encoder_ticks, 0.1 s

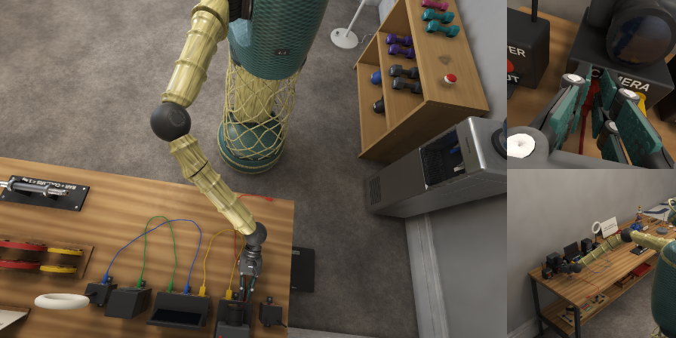R joints 85 23 58 69 16 49 113, 1070 -180 63, 88 -18 -44, -21 -98 0, 13. Torso joints 741. Base. Camera 963 -250 1055, -36 13 -92, 8 99 11
3016,2310,2705,2837,2231,2608,3333,13,741,0,0,2048

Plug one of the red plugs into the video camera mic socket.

3016,2311,2705,2840,2230,2609,3334,28,741,0,0,2048
